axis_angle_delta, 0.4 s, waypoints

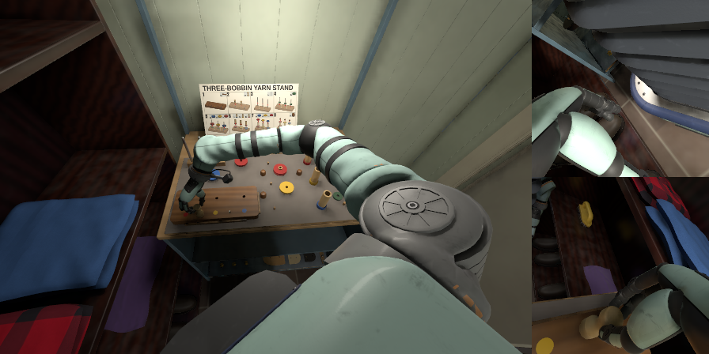R 447 -52 912, 0 -1 -100, -13 99 -1, 17, tips 12 24 104, 18 55 105, 3 53 105. L 39 247 467, -25 13 -96, -85 44 28, 81, tips 13 10 103, 18 -89 104, 3 -90 105. Base. Head -36 48. Camera 86 -46 1435, 50 -39 -77, -58 -81 4

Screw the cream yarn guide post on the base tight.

right position: -0.1 -0.1 0.0; rotation: 0.00 0.00 -1.00 43.8; gripper: 0.3; thumb: 0.3 1.7 -0.6; index: -0.1 -1.1 -0.4; middle: 0.0 -0.5 -0.2
left position: 0.0 0.0 0.0; rotation: -0.82 0.55 0.14 0.5; thumb: 0.0 0.0 0.0
base: 0.0 0.0 0.0
